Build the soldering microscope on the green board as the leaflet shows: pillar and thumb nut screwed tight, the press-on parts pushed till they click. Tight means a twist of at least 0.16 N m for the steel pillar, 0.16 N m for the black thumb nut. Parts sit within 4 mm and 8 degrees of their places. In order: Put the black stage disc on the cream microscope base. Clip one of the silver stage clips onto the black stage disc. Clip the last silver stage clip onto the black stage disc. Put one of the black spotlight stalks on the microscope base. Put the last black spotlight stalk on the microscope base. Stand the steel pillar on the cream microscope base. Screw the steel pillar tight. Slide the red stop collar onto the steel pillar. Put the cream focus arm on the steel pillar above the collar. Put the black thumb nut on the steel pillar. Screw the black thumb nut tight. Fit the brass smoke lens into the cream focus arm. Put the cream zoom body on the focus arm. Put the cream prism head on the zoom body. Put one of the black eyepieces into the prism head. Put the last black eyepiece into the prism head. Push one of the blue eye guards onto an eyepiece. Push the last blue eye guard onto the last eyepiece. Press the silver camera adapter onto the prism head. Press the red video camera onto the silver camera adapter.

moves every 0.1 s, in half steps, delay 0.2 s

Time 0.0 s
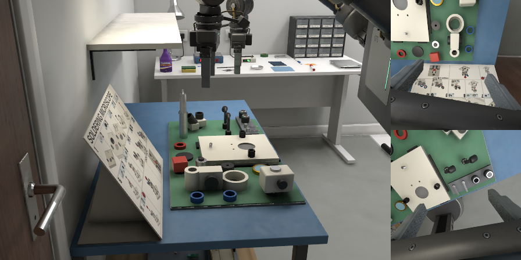C522 R537585599500600500514500599110e588503631 L507568497500600500486500401110e554494454

hold
B501500494
B505500479
R502500502 L500500502 B509500462
B511500453
L499502508 B510500456
B507500472
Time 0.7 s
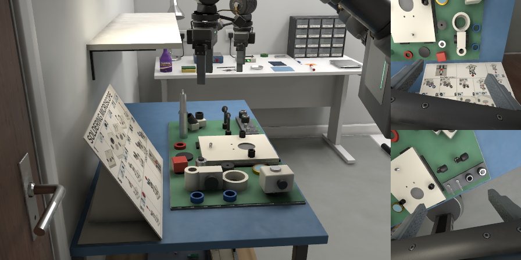C522 R541584607500600500521500598110e593503635 L504568508500600500479500402110e549494459

hold
R499496490 L501498488
R499496492 L499498490
hold
hold
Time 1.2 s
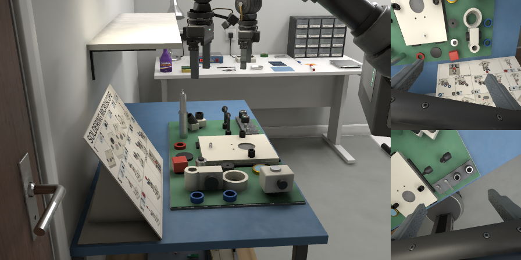C522 R546585615500600500527500596110e601503640 L503568518500600500473500404110e543494470

hold
hold
hold
L497520508504506504500
L495544524507514509500
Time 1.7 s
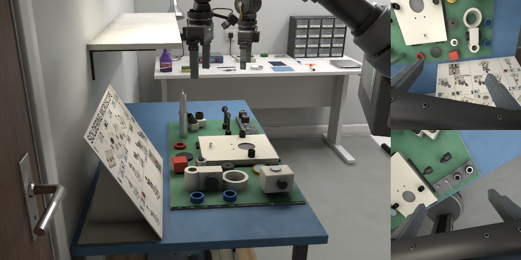C522 R546585615500600500527500596110e601503640 L502568519500600500473500404110e543494469

L494574538509518511500
L489590541509518511463
L489602543509516511500
L489606545509518511500
L487608543509518513500
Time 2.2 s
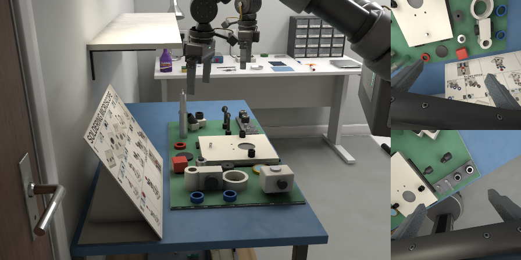C522 R546585615500600500527500596110e601503640 L501583525493600505462503408110e537501467

L485608541509518513500
L483610538507516513500
L481610538507518513500
L480608536506518515500
L478606534506518515500
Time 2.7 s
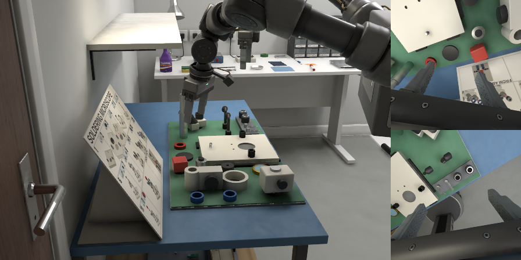C522 R546585615500600500527500596110e601503640 L497609535485598513449504414073e529518471

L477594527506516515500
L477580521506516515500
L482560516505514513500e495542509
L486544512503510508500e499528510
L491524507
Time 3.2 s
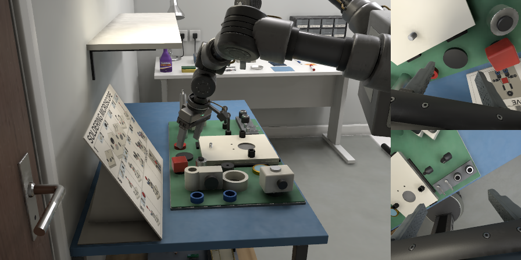C522 R545585615500600500527500596110e601503640 L492632543476595520437501423073e525536476

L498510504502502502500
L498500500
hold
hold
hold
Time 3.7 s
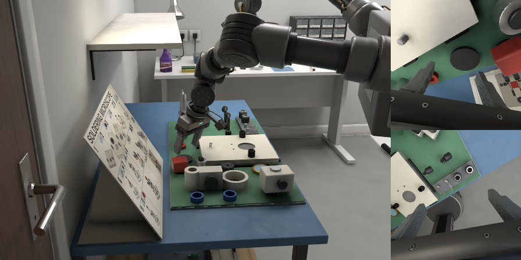C522 R546585615500600500527500596110e601503640 L491637544474594523434500425073e525540477

L497494492493512495500
L494488481487524490500
L491486473483530488500
L492492469486530486500e500502502
L495504475487526488500
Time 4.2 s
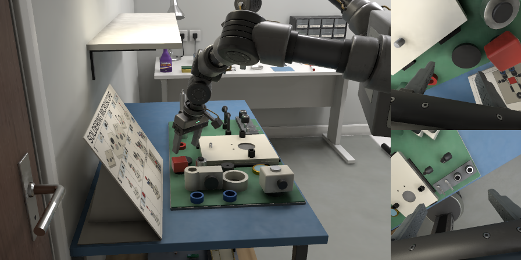C522 R546585615500600500527500596110e601503640 L490635542480596520427499432073e526539478

L498514484491518491500
L501514494495510495500
hold
L500500502
L500500500
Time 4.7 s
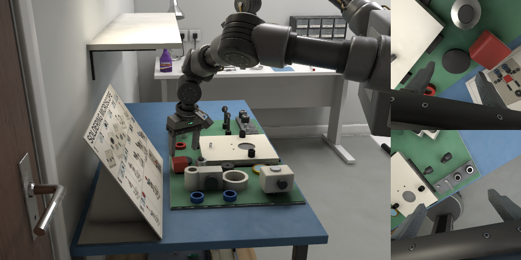C522 R545585615500600500527500596110e601503640 L489637537490598514417500444073e526540480

hold
L500510500
L498526504
L497538506e497538506
L495536505e499540508
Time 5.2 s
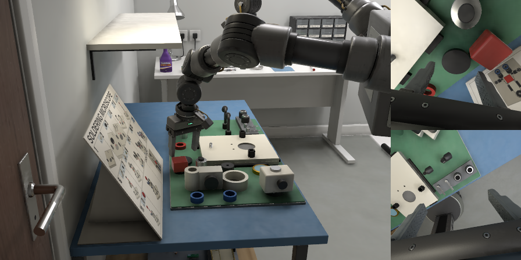C522 R546585615500600500527500596110e601503640 L489638538490598514417500444073e526541480

L498526504e501532506
L498514502
hold
hold
hold
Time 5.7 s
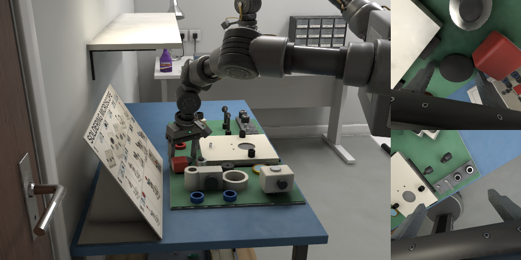C522 R545585615500600500527500596110e601503640 L488644539490599514417500444073e526548482

L500500498500500500473
hold
hold
hold
hold
hold
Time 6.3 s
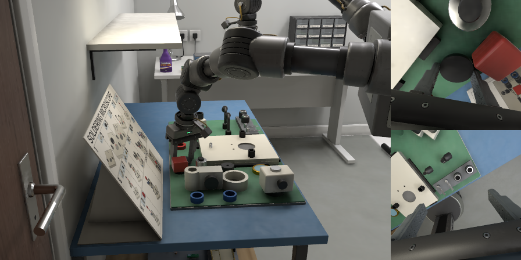C522 R546585615500600500527500596110e601503640 L488644539490598514417500444056e526548481

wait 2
L500488500
L504474502
L521454511500508500500
L546444520500516500500
L571444531500522500500
L590452537498524498500
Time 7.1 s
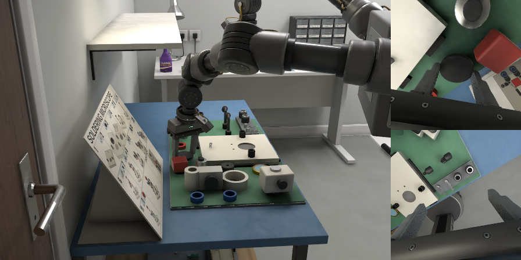C522 R545585615500600500527500596110e601503640 L490639540490598515415500447055e526545481

L602468540498526498500e512462518
L606478541500526498500e512466518
L608490539500526500500
L609498535500524498500
L607508533500524498500
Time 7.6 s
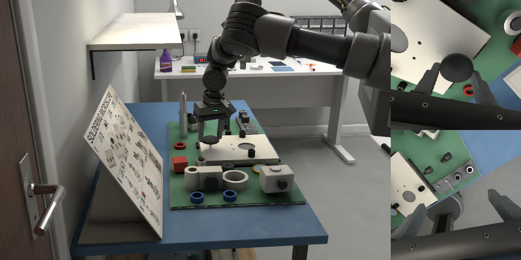C522 R546585615500600500527500596110e601503640 L513630549494599516406500465055e528534482

L603516530502524500500
L589522527502524500500e512508532
L572526521500524500500e512510532
L547530512500520498500e509516525
L525530507500514498500
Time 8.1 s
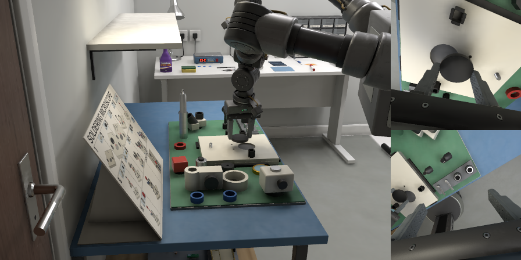C522 R546585615500600500527500596110e601503640 L537633556497598518401500485055e531535489

L506520501
L500508500
hold
hold
L500502500502500502500
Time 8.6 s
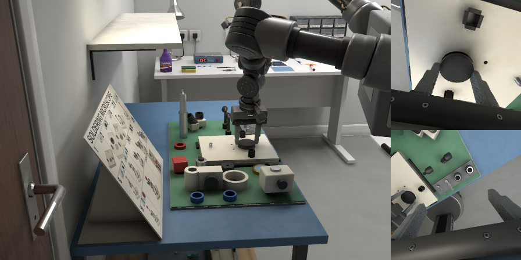C522 R545585615500600500527500596110e601503640 L542638557499598518400501493055e532538493

L500504500
L500510500
L498512500
L500510500
L500504500
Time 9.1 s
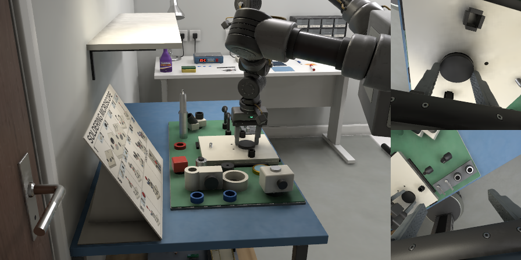C522 R546585615500600500527500596110e601503640 L542639558499598518400500493055e532538493

hold
hold
L500502500500500500510
hold
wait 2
L502488496
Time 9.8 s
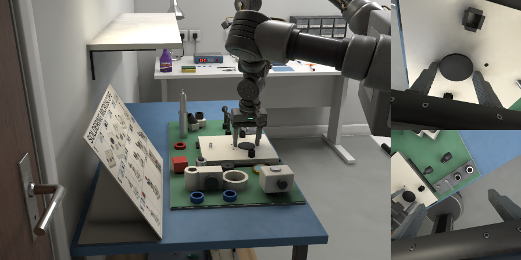C522 R546585615500600500527500596110e601503640 L541640558499598518400500493065e531539493

L503464492
L498440486500508502500
L495432477498520504500
L492432465495532505500e504434470
L487440454495538505500e502434462
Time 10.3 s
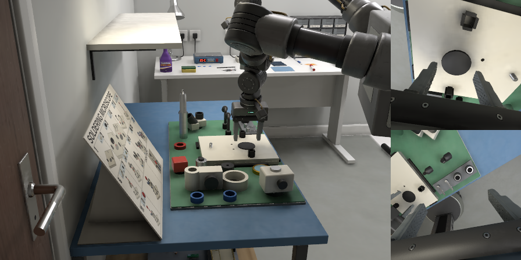C522 R546585615500600500527500596110e601503640 L541632556499598518400499496065e531535491

L480446445495540505500
L475456437493538505500
R501512492500494500500 L474464430493538505516
R502532480500480500500 L472470428495538505500
R504558466500470500500 L470476428496538504500
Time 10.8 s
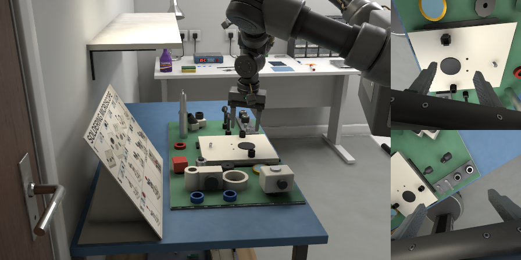C522 R546585615500600500527500596110e601503640 L537619543499599515404495528065e531521481

R503580454500466500500 L468482428494538503500
R504598446500466500460 L468486426494538503500e501474444
R505606442500464500460 L469490424494538503500e503474444
R505606442500464500460 L467494424496538504500
R505604444500464502460e446554476 L468496426496538504500
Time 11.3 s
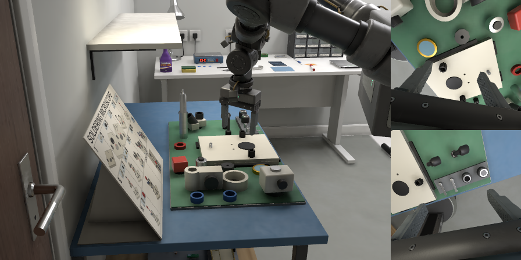C522 R546602605500600500502500600100e594510640 L530614526499599511418493557081e530514466

R502598450500466502460e450554476 L466498426496538504500
R503590458498464500464e456552477 L467500424494538503500
R501564472498448500500e468538482 L467504424494538503500e495510439
R499534488500416500500e484512486 L468504426494538501500e493520437
R498508498500390502500e495492491 L470506432496538502500e491528437
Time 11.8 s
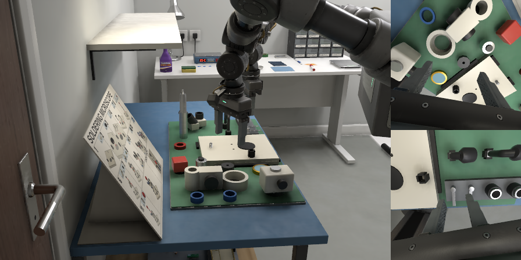C522 R547626593501600500472500596029e581524634 L522613507500600507441494580081e530510451

R500498498500378502500e502500502 L471506436496538502500e496522449
R502498500500376500500 L476506447496540502500
R502500502500378500500 L479506455494540501500
R500508502500398500500 L482506464494538501500e499512478
R500522498500436500500 L485504470496538502500e496516481
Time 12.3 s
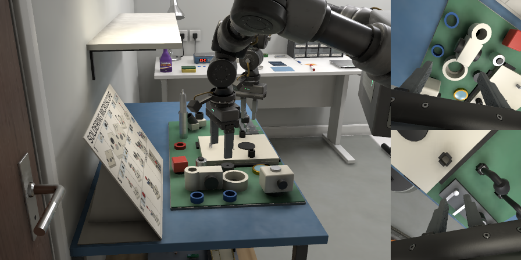C522 R547629592500600500406500535028e579526633 L515615492500600504470497595081e529515438

R500526496500470500500 L492502481496530500500e497512490
R500516496 L495502491498516500500
hold
hold
hold
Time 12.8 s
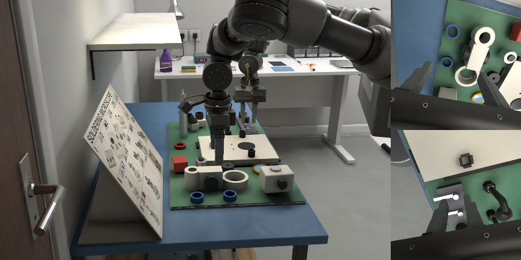C522 R547632592500600500400500495028e578527632 L512616487501600500493500600081e529517434

R498516500500498500500e496522504 L500500498
R498534502500496500500e495544511
R500540502e495548511
R502534502
R500520500
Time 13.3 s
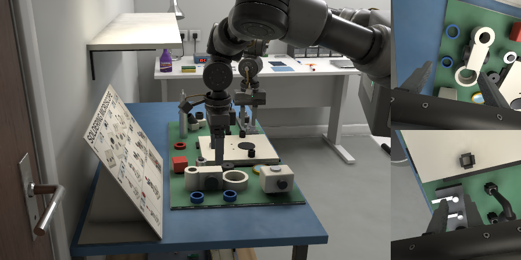C522 R547636592500600500400500493028e578531633 L512616487500600501493500600081e529517434

hold
hold
R500500500
R500500500500500500472
hold
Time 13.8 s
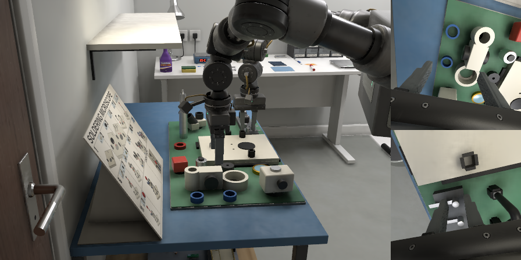C522 R547640592500600500400500493028e577536633 L512616487500600500493500600081e529517434

hold
hold
hold
hold
hold
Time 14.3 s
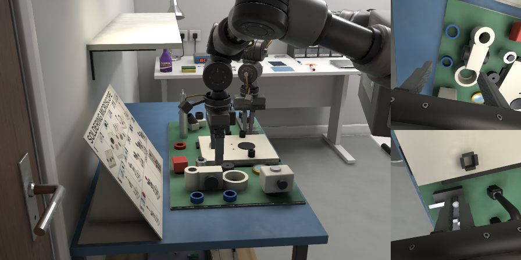C522 R547640592500600500400500493011e577536633 L512616487500600500493500600081e529517434

hold
R502474500
R500450496
R489432475
R480434449
R467448422e466462434
R461470405
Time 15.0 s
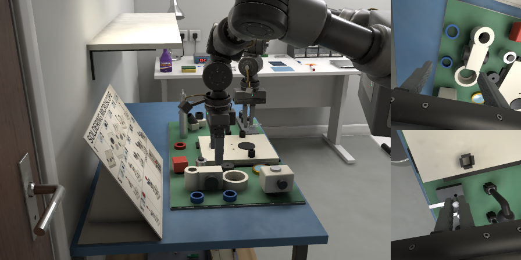C522 R547632591500600500400500493011e578531633 L513616487500600500493500600081e529517434

R458492398
R458504396500498500500
R461514401
R463520405e460520411
R467526418e469522422
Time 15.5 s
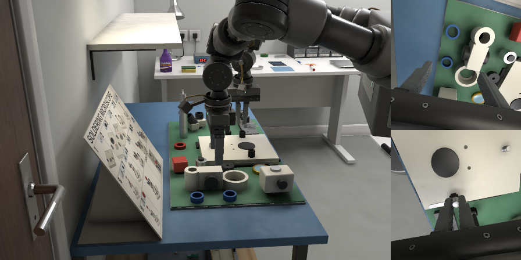C522 R537626569500600500400500493011e567527614 L512616487500600500493500600081e529517434

R475532435e475526435
R485534460500500502500
R492530483
R498520496
hold
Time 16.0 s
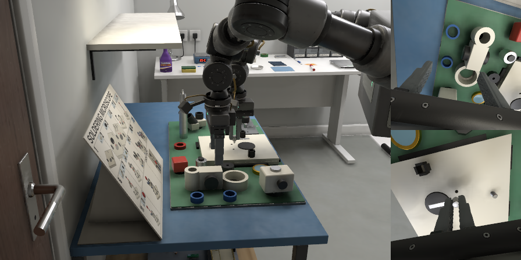C522 R530632551500600500400500492011e560533596 L512616486500600500493500600081e529517434

hold
hold
hold
R500502502498500500500
R500506502
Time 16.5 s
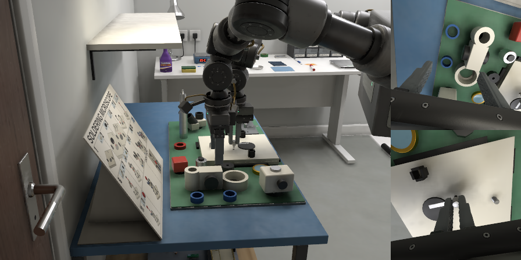C522 R530635550500600500400500492011e559535595 L512616487500600500493500600081e529517434

R500510500
R500512500
R500514500
R500516500
R500512500
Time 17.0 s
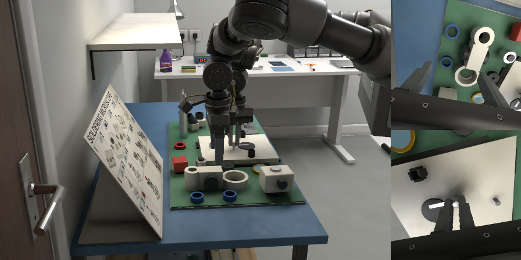C522 R530636550500600499400500492011e559536596 L512616487500600500493500600081e529517434

R500506500
hold
hold
R500510500
R500514500
R500516500
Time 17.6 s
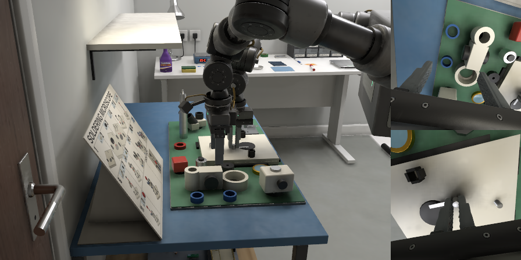C522 R530638550500600499400500492011e559538596 L513616487500600500493500600081e529517434

R500518500
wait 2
R500508500
R500500500
R500498500
R500496500
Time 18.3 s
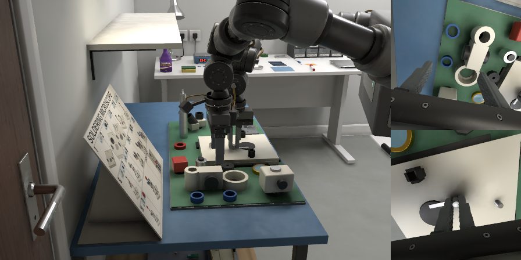C522 R530638550500600499400500492011e559538596 L513616487500600500493500600081e529517434

hold
hold
hold
R498496500500500500512
hold
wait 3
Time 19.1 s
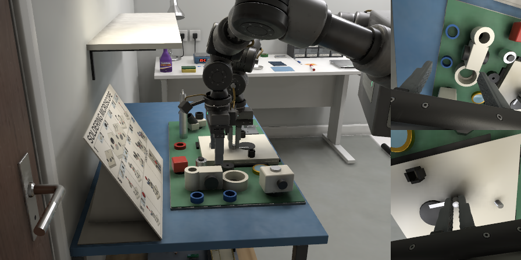C522 R530638550500600499400500492011e559538596 L512616487500600500493500600081e529517434

R502500500
R502486500
R502462500
R504442515
R513434540e522446539
R522444569e531450564
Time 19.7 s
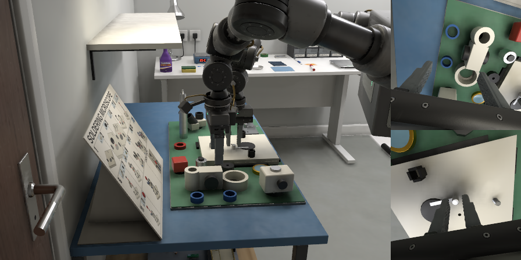C522 R530635550500600499400500492023e559536596 L512616487500600500493500600081e529517434

R526460590e537462581
R528480602500500498505e540478587
R530494604e542488588
R532504602e544496586
R530510600500502500500e545500580
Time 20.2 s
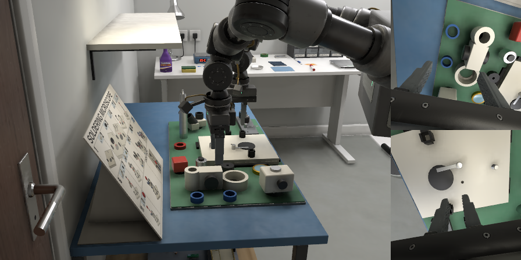C522 R535623566500600499400500492023e567526612 L513616487500600500493500600081e529517434

R530516600
R531520598
R530522586
R526524574
R520526553502500500500
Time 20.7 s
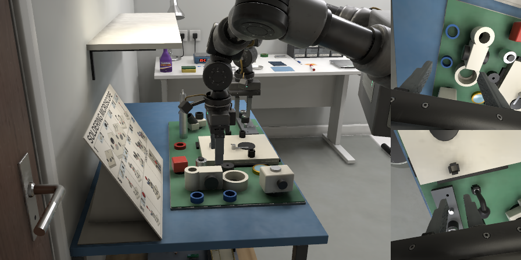C522 R542626591500600499400500493028e578526631 L513616487500600500493500600081e529517434

R512526532
R506522515
hold
hold
hold
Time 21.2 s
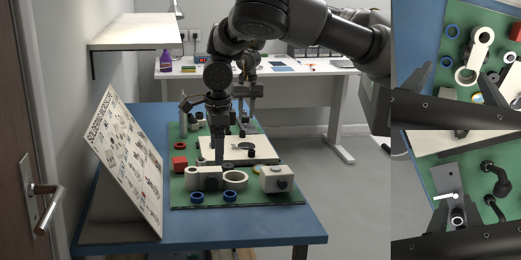C522 R546632603500600500400500493028e584531640 L513616487500600500493500600081e529517434

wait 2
R498516500
R498532500500502500500
R500540500
R502534500
R500520500e495506495
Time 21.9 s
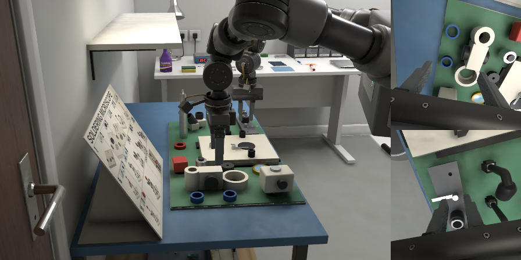C522 R546635603500600500400500493028e583533640 L513616487500600500493500600081e529517434

Re496500496
R500500500
hold
hold
R500500500500500500472
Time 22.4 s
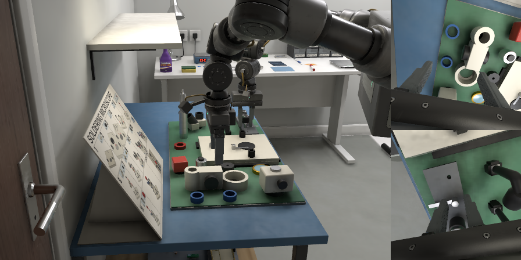C522 R546640603500600500400500494028e582535639 L512616487500600500493500600081e529517434

hold
hold
hold
hold
hold
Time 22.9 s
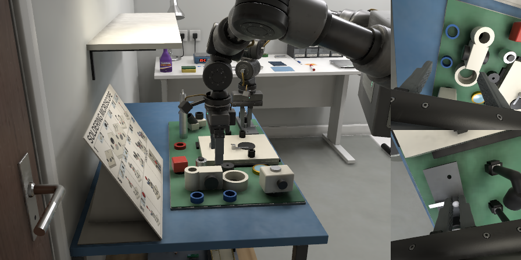C522 R546640603500600500400500494012e582536639 L512616487500600500493500600081e529517434

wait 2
R500476500
R498450496
R491430475
R482432448
R469446420
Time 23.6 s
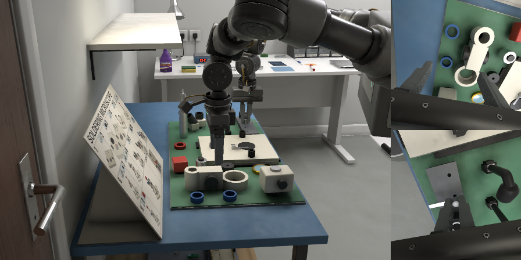C522 R546634603500600500400500494011e583533639 L512616487500600500493500600081e529517434

R461468407e450476426
R458490398e442492415
R458504398e444504413
R460516399498498500500
R461522405
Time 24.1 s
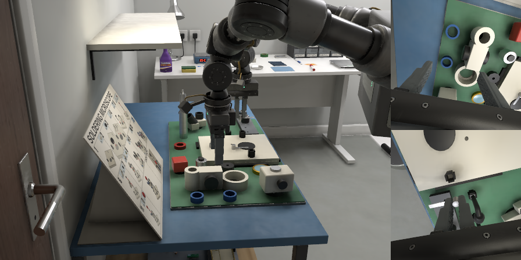C522 R538625582500600500400500494011e574526625 L512616487500600500493500600081e529517434

R468530416
R476532433
R485532458
R492530481
R498520496
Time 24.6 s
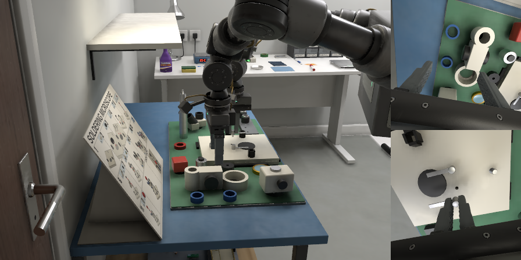C522 R530631562501600500400501493011e563532607 L512616487500600500493500600081e529517434

hold
R500500500
hold
hold
R500504500
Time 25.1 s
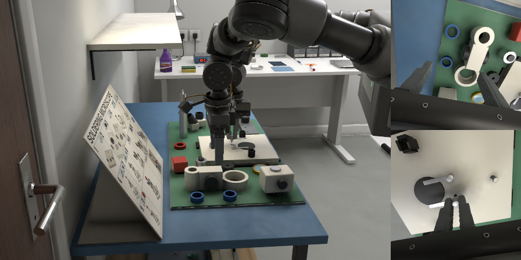C522 R529635561500600499400500493011e562535604 L512616487500600500493500600081e529517434

R500508500502502500500
R500510500
R500510498
R502514500
R502518500
hold
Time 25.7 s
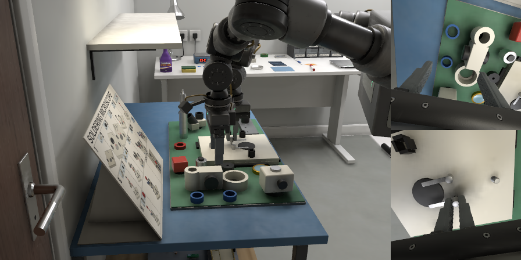C522 R529636560500600500400500494011e561536603 L512616487500600500493500600081e529517434

hold
R500502500
hold
hold
R500508500
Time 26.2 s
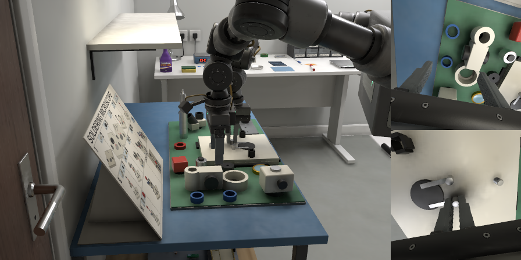C522 R530638561500600500400500494011e561538603 L513616487500600500493500600081e529517434

R500514500
R500518500
R500520500
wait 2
R500510500e500500500
R500502500e500494498
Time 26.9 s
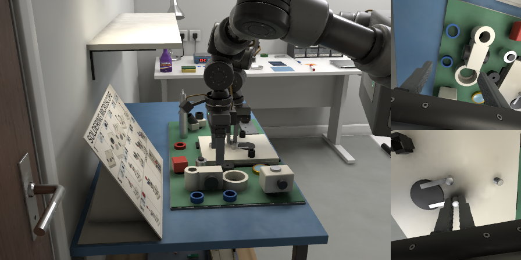C522 R530638561500600500400500494011e561538603 L513615487500600501493500600081e529517434

R500498500e502492502
Re500494498
R500496500
hold
hold
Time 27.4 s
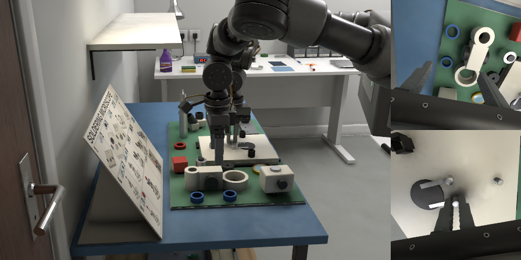C522 R530638561500600500400500494011e561537603 L512616487500600500493500600081e529517434

R500496500500500500512
hold
hold
hold
R500496500
R500476500
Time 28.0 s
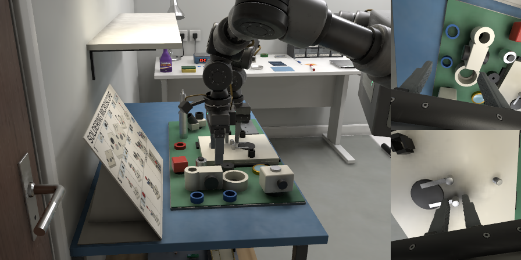C522 R529638560500600500400500494023e561537603 L513616487500600500493500600081e529517434

R500456500500492500500
R500460500500454500500
R502482498500412500500
R502498498500384500500
R500500500500378500500e502470480
